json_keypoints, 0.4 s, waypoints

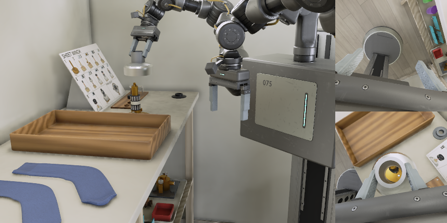R 242 -649 263, 55 23 -80, 39 -92 0, 56. L 314 -44 169, 0 0 -100, 0 -100 0, 110. Base. Camera 1045 721 468, -55 -79 -27, -82 57 -2
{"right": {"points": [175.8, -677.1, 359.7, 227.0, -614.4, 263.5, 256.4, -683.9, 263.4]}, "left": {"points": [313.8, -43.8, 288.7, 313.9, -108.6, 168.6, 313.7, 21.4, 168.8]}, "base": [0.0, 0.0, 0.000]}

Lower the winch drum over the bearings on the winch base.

{"right": {"points": [207.5, -657.4, 325.1, 261.6, -599.4, 229.2, 286.7, -659.9, 229.2]}, "left": {"points": [313.6, -43.6, 288.6, 313.6, -108.6, 168.6, 313.5, 21.4, 168.6]}, "base": [0.0, 0.0, -0.001]}
